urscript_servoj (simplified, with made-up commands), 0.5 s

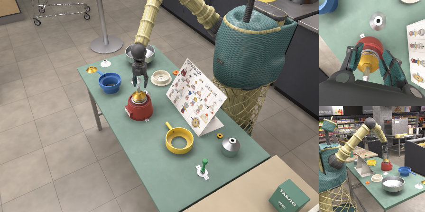R joints 138 14 31 98 -39 -55 -9, 760 -89 195, 0 -1 -100, -77 64 -1, 54. Torso joints 541. Base. Camera 1262 998 1192, -36 -61 -71, -86 50 0
servoj([2.4034, 0.2476, 0.5356, 1.7153, -0.6755, -0.9556, -0.1655])
rq_move(133)
set_torso([0.541])
set_base([0.000, 0.000, 0.0000])

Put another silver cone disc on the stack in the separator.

servoj([2.4172, 0.3370, 0.4162, 1.9184, -0.7874, -0.7755, -0.1340])
set_base([0.000, 0.000, -0.0001])
